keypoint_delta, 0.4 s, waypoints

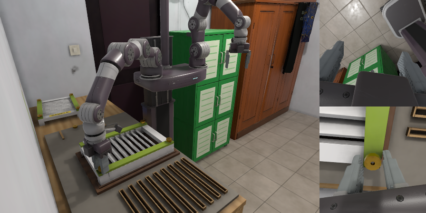R -229 494 588, 0 100 0, 78 0 -62, 34. L 425 238 1107, 0 100 0, -99 0 17, 94. Base. Camera 592, -1 39 92, 100 2 0

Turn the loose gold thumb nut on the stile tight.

R500500499489499453509499551 L500500500500500500500500500 B500500500
